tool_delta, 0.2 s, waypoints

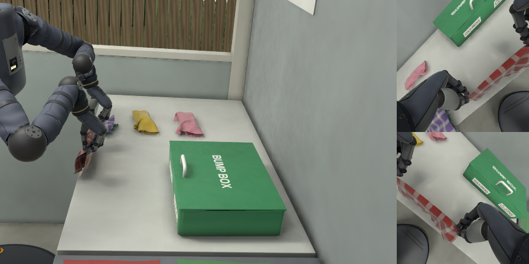R -311 710 1468, -25 97 -2, 94 25 21, 0, tips 14 38 125, 21 52 126, 5 52 125, -13 47 122, -28 49 109. L -329 709 1685, -25 97 -2, -97 -25 5, 0, tips 15 -39 125, 23 -52 126, 3 -51 125, -12 -47 122, -28 -49 110. Base. Camera 832, 3 39 92, 100 -8 0

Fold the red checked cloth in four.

R497523518508501500500t503522491i499487495m500494497r500500500l500501501 L497477519492501500500t501478491i498512495m501505497r500500500 B500500500
